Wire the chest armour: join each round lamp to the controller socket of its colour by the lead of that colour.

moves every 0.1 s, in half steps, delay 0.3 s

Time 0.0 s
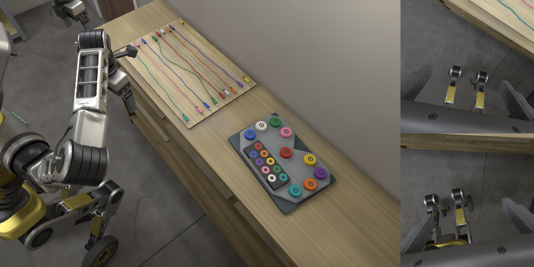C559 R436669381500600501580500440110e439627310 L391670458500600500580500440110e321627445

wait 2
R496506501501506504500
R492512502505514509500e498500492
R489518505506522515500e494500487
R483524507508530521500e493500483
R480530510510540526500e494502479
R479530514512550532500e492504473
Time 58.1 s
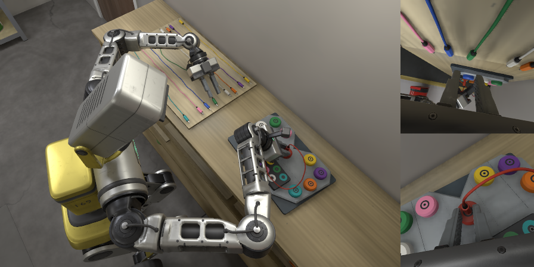C559 R569717363571569512520496402019e528674284 L511716421540555427588500548023e417691467

hold
R500500500500500500481
hold
hold
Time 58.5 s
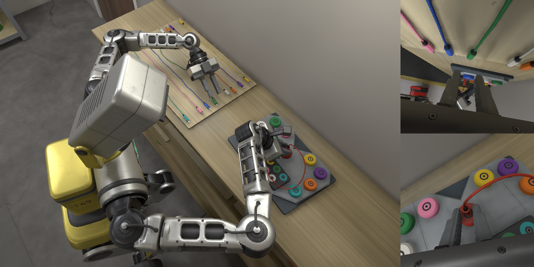C559 R569715362571569512520496402019e528673284 L511716421540555427588500548023e417691467

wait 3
R500502500
R500508500
R500512500
R500518500
R500522500
R500528500
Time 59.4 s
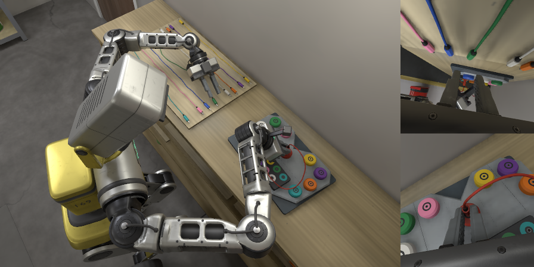C559 R569715362571569512520496402010e528674284 L510716421540555427588500548023e417691467

R500532500
R500534500
hold
hold
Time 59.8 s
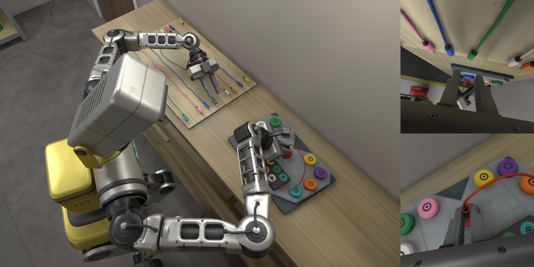C559 R569715362573568512520497402011e528674283 L510716421540555427588500548023e417691467

R500540500
R500544500
R500542500
hold
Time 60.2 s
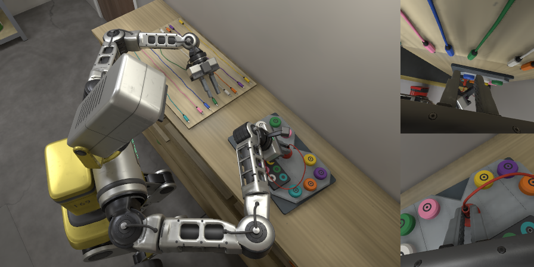C559 R570716362573567513520497402011e528675283 L510716421540555427588500548023e417691467

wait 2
R498518499
R498504499
R498500499498500507500
hold
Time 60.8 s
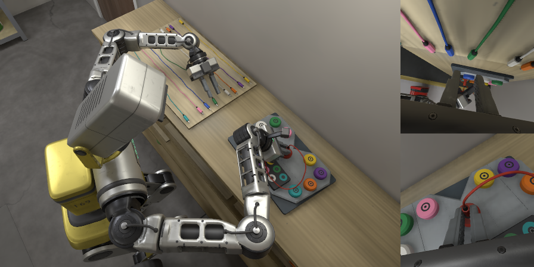C559 R570717363573567513520497402010e528675283 L510716421540555427588500548023e417691467

hold
hold
L500512500500504500500
L498522501500508500500
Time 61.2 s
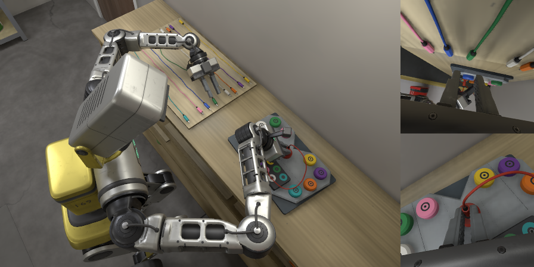C559 R570717363571569512520497402010e528675283 L511716421540555427588500548023e417691467

L498530501500510500500
L498532501500510500500
L498528501500508500500
L498520501500506500500
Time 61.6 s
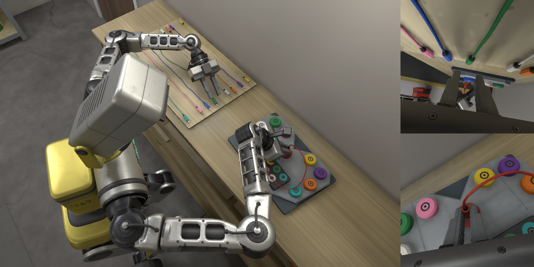C559 R570717363571569512520497402010e528675283 L511720422537555425590500544023e418692467

L499514498
L500508500
hold
hold
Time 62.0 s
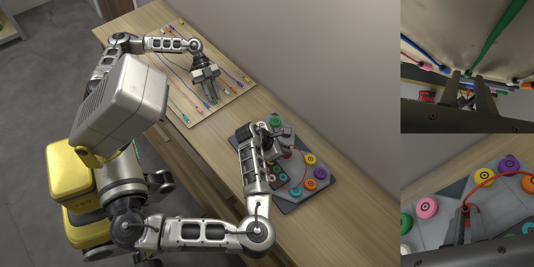C559 R570717363571569512520497402010e528675283 L510725422533555423592500540023e420694467

L500500500500500500476
hold
hold
hold
hold
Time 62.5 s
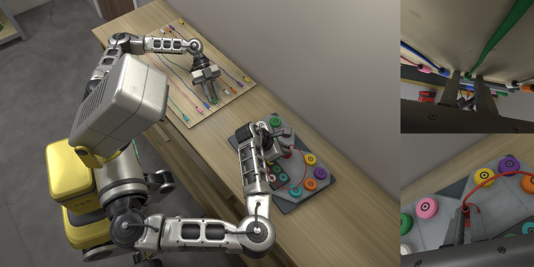C559 R570717363571569512520497402010e528675283 L510725422533555423592500540011e420694467

hold
R500500500500500500500
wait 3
R500500500500500500510
R500500500500500500508
hold
hold
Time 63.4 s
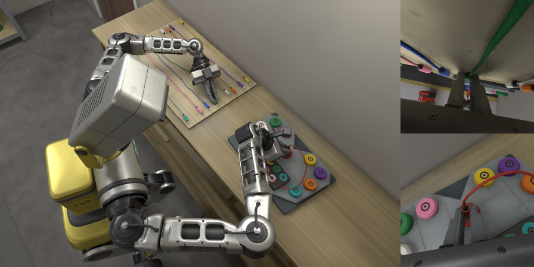C559 R570717363571569512520497402021e528675283 L510725422533555423592500540010e420694467

R496494499 L499494498
R482482495498500501500 L501478496502502499500
R472466490499500502500 L503460489507506496500
R467448481502496506500 L507452475516514489500
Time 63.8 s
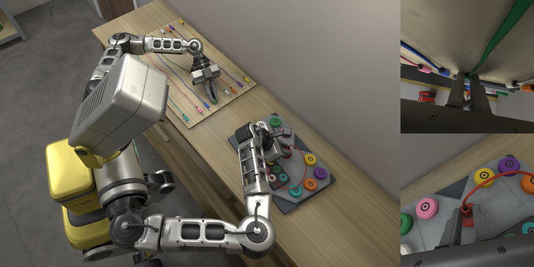C559 R570716362571569512520497402018e528675283 L510725421533555423592500540010e420694467

R483432465503492512500 L513450461522522483500
R516426447506488521500 L521452446531528478500
R545426433508484527505 L527456436536532475500
R559428424510484528500e478482432 L531462428536532475500
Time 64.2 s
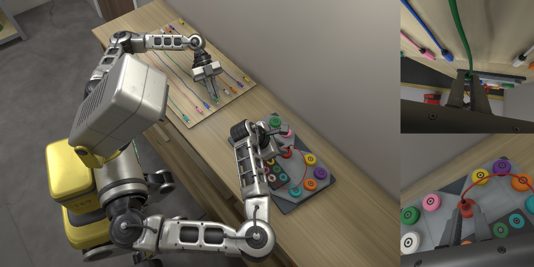C559 R564706358568572515523498403018e527670278 L512715417530560426595490530010e424692467

R559432426510484526500e481484451 L533468428536532475500
R557438431509484524500e488488472 L535472429538532474500
R550448437507484523500e493490490 L537474429539534476500
R540454446505488517500 L539476428539534476500
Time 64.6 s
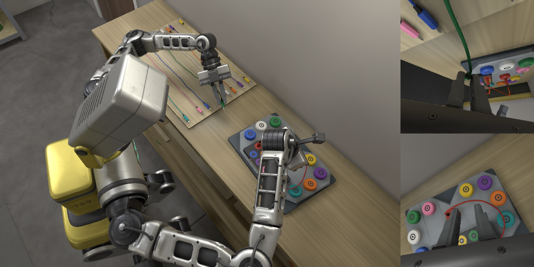C559 R575690343550583527533511406023e523666264 L518707402526574438595468502010e440688463

R529464458503492512500 L542478429539532476500
R520476469 L544478431537532477500
R512488478500498500500 L544480431537534479500e574452434
R505494490 L545482433539534478500e565446431
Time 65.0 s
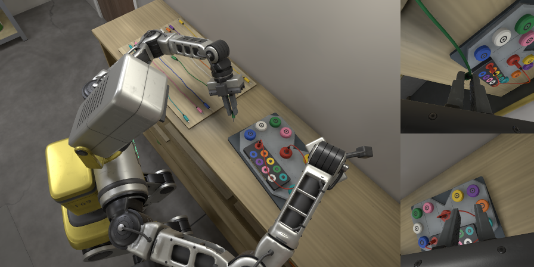C559 R584680331535587535540520410023e522664263 L527702387527585455584456467010e459681454

L545484433539534478500e561452424
L545488434539534478500
L547490434537534479500
L548492436537534479500
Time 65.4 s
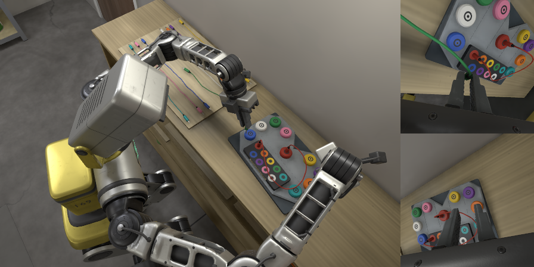C559 R586679328534587535541520411023e521663263 L536698372532591473564458435010e474671439

L551496439538534480500
L552502443538536480500
L549512448537536479500
L543522456534534480500
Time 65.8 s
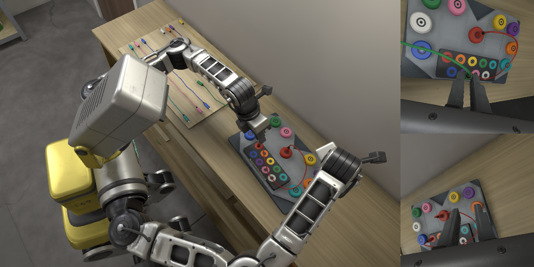C559 R586679328535587535540520411023e521663263 L547696358541591490539473412010e483664420

L537534464528528483500
L526546476522522489500
L514550485515514494500
L507540494505506496500
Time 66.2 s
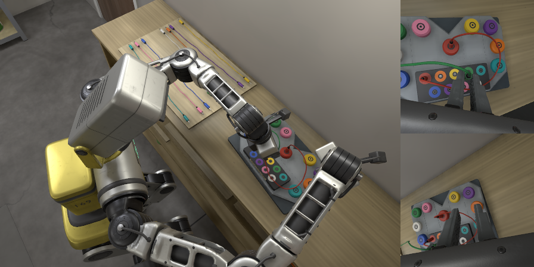C559 R586679328535587535540520411023e521663263 L556701348552585501513494401010e487663406

L503526497
L500512500
hold
hold
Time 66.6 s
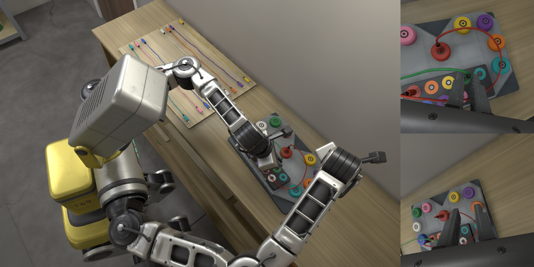C559 R586679328535587535540520411023e522663263 L559709346555583503506500400010e488666404

L500500500
hold
hold
L500504500
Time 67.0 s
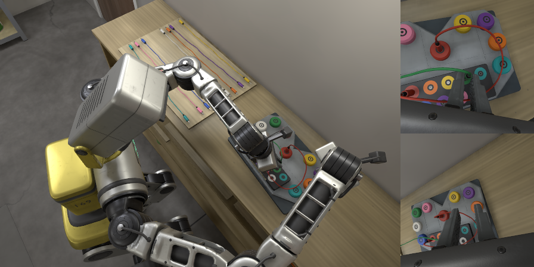C559 R586679328535587535540520411023e522663263 L558710346555584503506500400010e488666404

L500510500
L500512500
L500510500
L500510500
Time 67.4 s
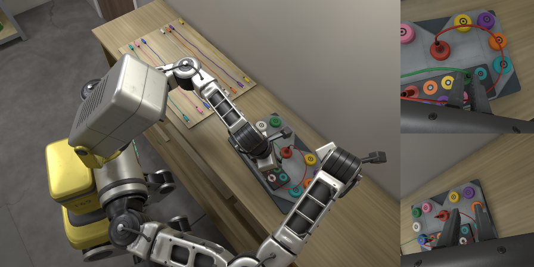C559 R586679328535587535540520411023e522663263 L558711346555584503506500400010e488667404

L501508502
L501508502
L500508500
L500512500
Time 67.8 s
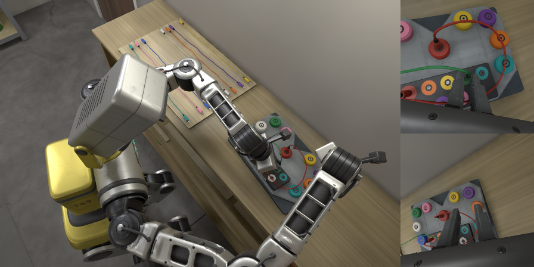C559 R586679328535587535540520411023e522663263 L559713346555584503506500400010e488668405

L500516500
L500522500
L500526500
L500530500501500502500
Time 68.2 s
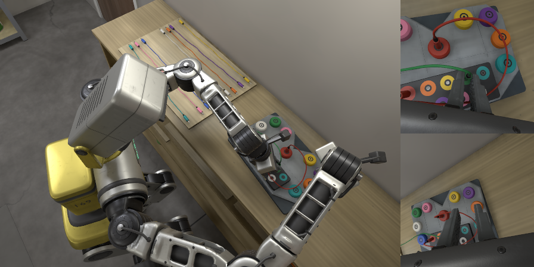C559 R585679328535587535540520411023e522663263 L558714346555583503506500400010e488669405

L500536500
L500530500
hold
hold
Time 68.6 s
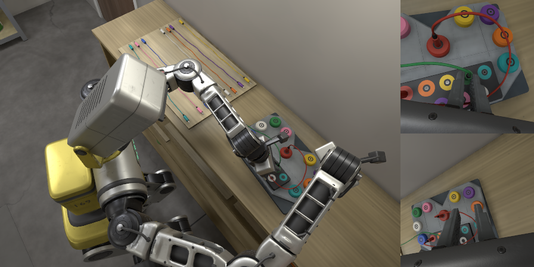C559 R585678328535587535540520411023e521663263 L559716346557582503507500400011e488670405

L500514500
L500502500
L500500500
hold
hold
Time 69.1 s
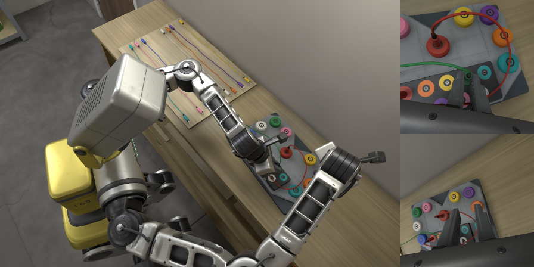C559 R585679328535587535540520411023e521664263 L559716346556583503506500400010e488670405

hold
R500500500500500500538 L500498500500500500510
L500498500500500500508
hold
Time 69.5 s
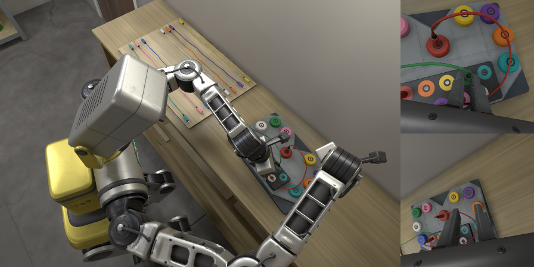C559 R586679328535587535540520411023e521663263 L559716346555583503506500400010e488669405

hold
R499502502 L498498501
R489506514501500502500 L490486501
R479510529501502504500 L480468504
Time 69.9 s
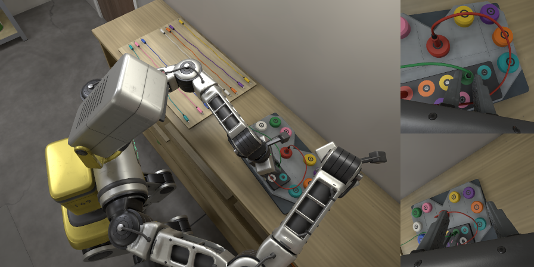C559 R586679328535587535540520411061e521663263 L559716346555583503506500400018e488669405

R470512546502506514500 L471450515495494504500
R462514561504510528500 L465438531488488508500
R453520574506514540500 L462440563476476511500
R447524580507516546500e515496564 L460450591469466515505
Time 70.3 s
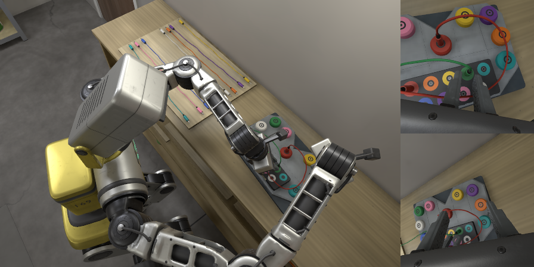C559 R582680334531588535537523410061e522664265 L555710347555584503508499400018e487666408

R439526585506518550500e511500566 L456466607463462517500
R438526585505520551500e510506568 L453480610461462518500
R433528584504522549500 L449490611462460520500
R431528583502524548500 L446494608464460519500
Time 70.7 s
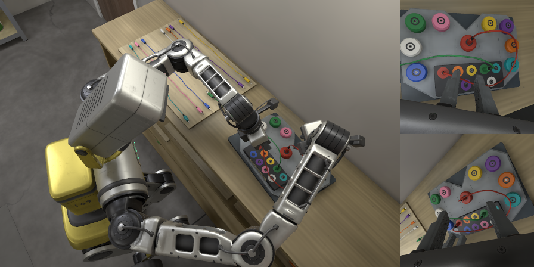C559 R570685351506593537517536408061e526663279 L546699364546589496530480407023e481663426

R430532581502526548500 L443498604464462519500
R429532584501526546500 L443500604464462519500
R428532582498528544500 L443504604462462520500
R428532582498530544500e498526536 L442506601463462517500
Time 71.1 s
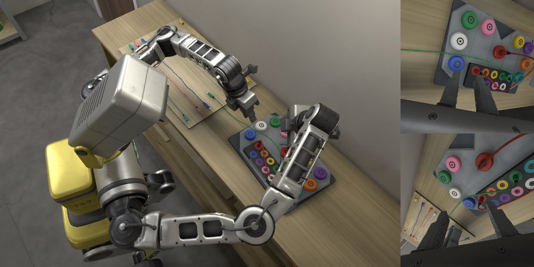C559 R556691369479589540487538409061e527667292 L535697388537591482558462428023e466669447

R429536584498534542500 L443508598463462517500
R431536583497536540500 L445510597464462519500
R431538585499536540500 L445514597464462519500
R433538584501536539500 L444516594463462517500
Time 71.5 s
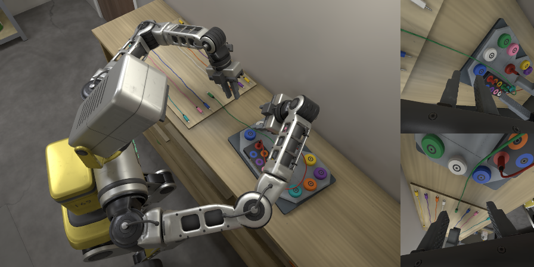C559 R540699387461580546455528415061e527674300 L522698409533588467580455460023e446676461

R438540581500536535500 L448514586465464517500
R447542574499532532500 L453512581469466515500e422504511
R458542562501526525500 L460510568475474514500
R468538547501520518500 L466510556482480510500
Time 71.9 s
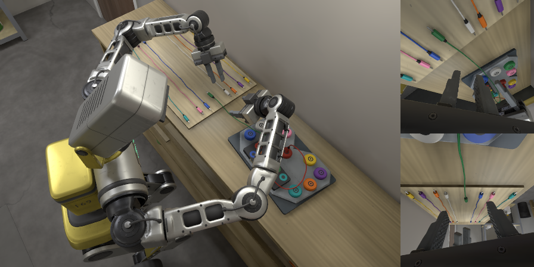C559 R526707405454568557429511430061e526683307 L511701429533582453592461496023e426681467

R478530532501512510500 L476506540489490505500
R487522519 L483502528
R495512510 L491500513500500500500
hold
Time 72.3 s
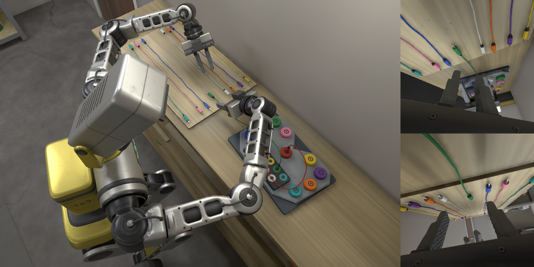C559 R518715416454561564419500442061e525689311 L503703442535577446593468516023e415681468

hold
hold
R489504512500496500462
R476508526500494500500
R465512537500492500500e485498542 L501502502
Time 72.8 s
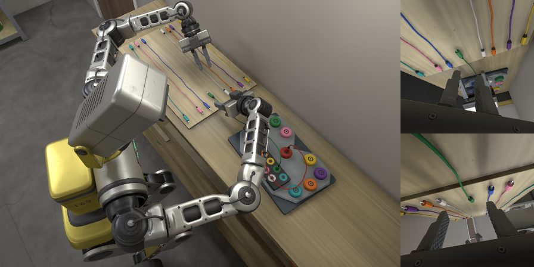C559 R517716417454561564419500442061e524690312 L502703444535577446593468516023e414681468

R462516542500490500500
R461518545500490500500 L500500500
R464522540500490500500
R476522526502492499500
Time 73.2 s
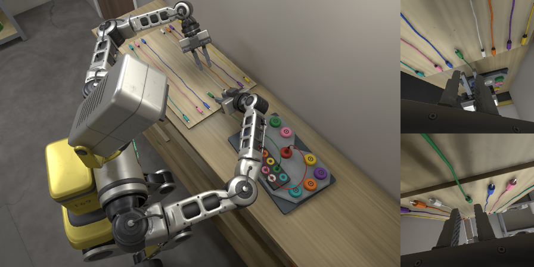C559 R512718423451561562421500438023e521690320 L502703444535577446593468516023e414682468

R491522511502494499500
R499518502
R498510501
hold
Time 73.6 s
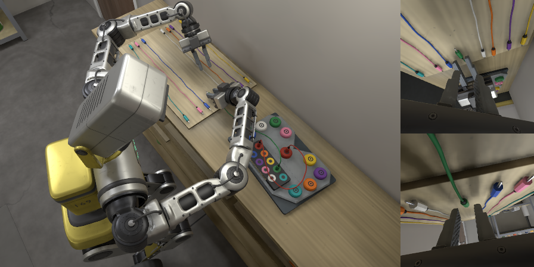C559 R506723430447561559426500433023e516693328 L502703444535577446593468516023e414682468

hold
R502500499500500500476
hold
hold
